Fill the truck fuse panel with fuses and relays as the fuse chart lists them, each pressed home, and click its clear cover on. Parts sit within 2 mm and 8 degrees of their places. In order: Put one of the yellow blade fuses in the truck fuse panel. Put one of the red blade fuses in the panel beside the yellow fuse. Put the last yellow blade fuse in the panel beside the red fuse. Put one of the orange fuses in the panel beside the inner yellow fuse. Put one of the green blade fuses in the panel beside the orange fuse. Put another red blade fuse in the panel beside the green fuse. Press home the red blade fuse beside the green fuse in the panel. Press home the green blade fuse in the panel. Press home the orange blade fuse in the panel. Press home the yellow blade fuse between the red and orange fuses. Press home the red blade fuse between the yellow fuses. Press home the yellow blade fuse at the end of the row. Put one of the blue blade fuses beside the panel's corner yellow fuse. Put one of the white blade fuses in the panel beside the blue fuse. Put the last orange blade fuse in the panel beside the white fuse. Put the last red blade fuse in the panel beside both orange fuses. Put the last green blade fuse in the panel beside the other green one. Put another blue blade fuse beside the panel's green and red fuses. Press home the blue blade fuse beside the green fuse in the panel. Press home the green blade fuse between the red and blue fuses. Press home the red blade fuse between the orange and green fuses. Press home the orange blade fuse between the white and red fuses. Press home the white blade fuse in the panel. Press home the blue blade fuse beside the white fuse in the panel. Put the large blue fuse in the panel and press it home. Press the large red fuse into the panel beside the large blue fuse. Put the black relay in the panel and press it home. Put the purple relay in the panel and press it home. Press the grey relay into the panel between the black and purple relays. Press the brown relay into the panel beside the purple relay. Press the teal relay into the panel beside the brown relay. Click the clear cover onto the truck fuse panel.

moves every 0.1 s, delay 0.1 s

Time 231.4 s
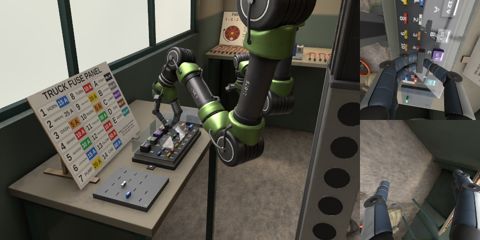C525 R571647629487578561469439573126t500425646i512574647m488574647e589609525 L490622507510599497408511537008t500513644i512488646m488489647e540607438

L500504499
L501505498
L501507498
L501509499
L500511499
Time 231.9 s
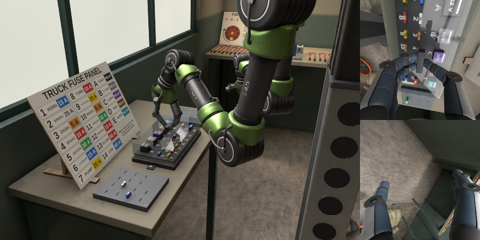C525 R571647629487578561469439573126t500425646i512574647m488574647e589609525 L490624507512599496408512537008t500513644i512488646m488489647e540607438

L500512499
L500511499
L501512499
L501512499
L500510499
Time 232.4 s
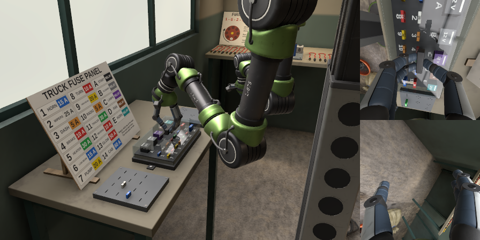C525 R571646629487578561469439573126t500425646i512574647m488574647e589609525 L490627507512599497408512537007t500513643i512488646m488488646e541607436

L501506499
L501501499
L501498499
L501495499
L501495499
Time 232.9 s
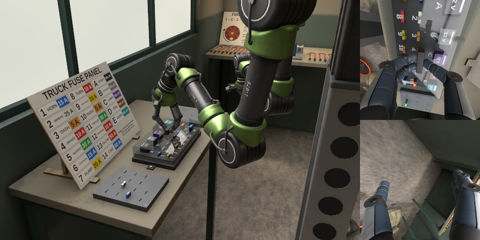C525 R571647629487578561469439573126t500425646i512574647m488574647e589609525 L490627507512599497408512537008t500513643i512488646m488488646e541607437

hold
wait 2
L500498499t500484492i500514494m500514494
L500499499t500494498i500505498m500505498
Lt500501500i500499500m500499500
Lt500502500i500498500m500498500
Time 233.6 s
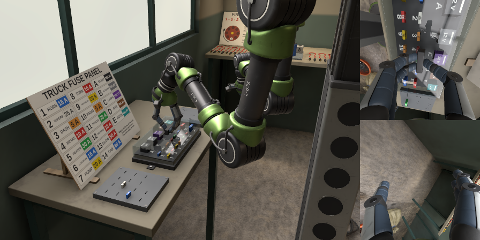C525 R571646629487578561469439573126t500425646i512574647m488574647e589609525 L490627507512599497408512537010t500514644i512487647m488488647e541607437

L500495499t500503500i500497500m500497500
L501490499t500504500i500496500m500496500
L501480499t500510501i500489500m500489500
L501472498t500508501
L499467493t500506501
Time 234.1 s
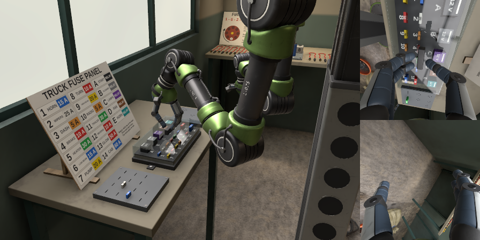C525 R571647629487578561469439573126t500425646i512574647m488574647e589609525 L490622507512599497408512536026t500522645i512479647m488479647e540607438

L496466488
L493468481
L492473476t500501500
L493480477
L495486482
